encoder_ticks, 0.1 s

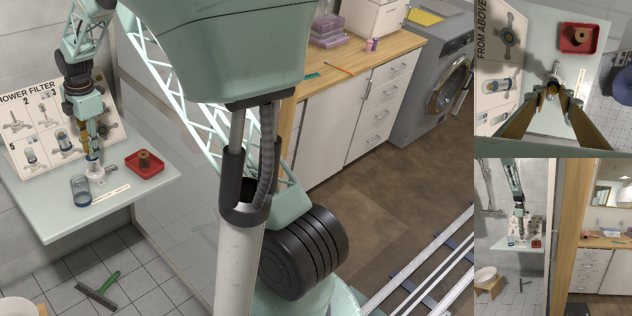R joints -1 55 86 0 39 -92, 920 16 133, 0 0 -100, -100 -6 0, 34. Torso joints 225. Base. Camera -251 454 1116, 55 -53 -64, -65 -75 7
2036,2675,3023,2046,2493,999,34,225,0,0,2048

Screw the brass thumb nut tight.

2036,2675,3023,2047,2493,902,34,225,0,0,2048
